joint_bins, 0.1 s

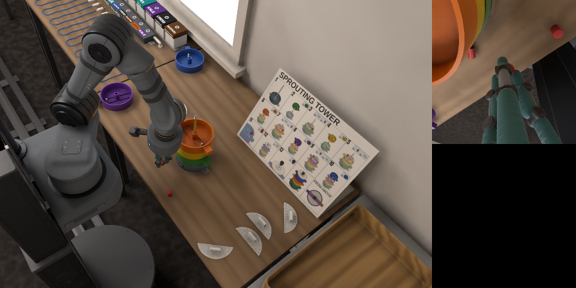R joints -58 110 22 134 3 40 -72, 313 -17 79, 1 20 -98, -4 -98 -20, 20. Torso joints 713. Base. Camera -21 -618 1092, 41 44 -80, 79 -61 8

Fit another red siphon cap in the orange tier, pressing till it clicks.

139 118 127 113 118 148 126 32 128 128 128 128
